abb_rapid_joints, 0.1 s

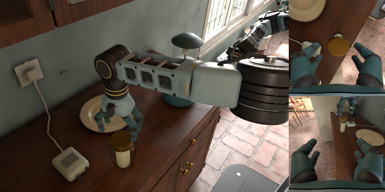R joints 63 21 -91 117 31 -24 123, 331 207 172, 12 94 -32, 99 -12 2, 97, tips 19 -57 131, 19 56 131, -19 56 131, -19 -56 131. L joints -28 108 16 81 -72 79 -164, 437 546 165, 0 0 -100, -94 -35 0, 82, tips 19 49 131, 19 -49 131, -19 -49 131, -19 49 131. Torso joints 739. Camera 103 838 661, 49 -58 -65, -76 -65 1
T_ROB_R: MoveAbsJ [63.4,20.8,-91.3,116.7,30.7,-23.8,122.8], vmax, fine, tool0;
T_ROB_R: g_MoveTo 96.5;
T_ROB_R: Set_thumb [18.6,-56.6,131.1];
T_ROB_R: Set_index [18.6,56.1,131.0];
T_ROB_R: Set_middle [-18.6,56.1,131.0];
T_ROB_R: Set_ring [-18.6,-56.1,131.0];
T_ROB_L: MoveAbsJ [-28.2,107.6,15.7,80.7,-72.3,79.3,-163.9], vmax, fine, tool0;
T_ROB_L: g_MoveTo 82.1;
T_ROB_L: Set_thumb [18.5,49.1,131.3];
T_ROB_L: Set_index [18.6,-49.2,130.9];
T_ROB_L: Set_middle [-18.6,-48.6,130.9];
T_ROB_L: Set_ring [-18.6,49.2,130.9];
Set_torso [739.0];

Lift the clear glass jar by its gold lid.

T_ROB_R: g_MoveTo 97.0;
T_ROB_R: Set_thumb [18.6,-56.7,131.1];
T_ROB_L: MoveAbsJ [-29.9,106.1,14.7,81.2,-73.1,76.9,-165.1], vmax, fine, tool0;
T_ROB_L: g_MoveTo 73.6;
T_ROB_L: Set_thumb [18.5,45.1,131.3];
T_ROB_L: Set_index [18.6,-42.2,131.9];
T_ROB_L: Set_middle [-18.6,-41.6,131.9];
T_ROB_L: Set_ring [-18.6,42.2,131.9];
